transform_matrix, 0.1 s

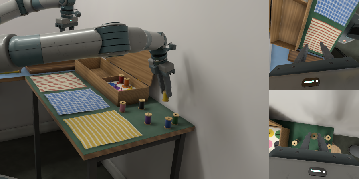R 798 -322 875, 34 0 -94, -1 -100 0, 30. L 545 265 955, 0 0 -100, -87 -49 0, 54. Base. Camera -29 -1290 1382, 52 77 -37, 84 -53 8
right matrix: 0.940 -0.011 0.342 0.798 -0.010 -1.000 -0.004 -0.322 0.342 0.000 -0.940 0.875; gripper: 0.030
left matrix: 0.492 -0.870 0.002 0.545 -0.870 -0.492 0.000 0.265 0.000 -0.002 -1.000 0.955; gripper: 0.054
base: 0.000 0.000 0.000

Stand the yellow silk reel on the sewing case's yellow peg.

right matrix: 0.941 -0.011 0.339 0.792 -0.010 -1.000 -0.005 -0.295 0.339 0.001 -0.941 0.902; gripper: 0.028
left matrix: 0.492 -0.870 0.002 0.545 -0.870 -0.492 0.000 0.265 0.001 -0.002 -1.000 0.955
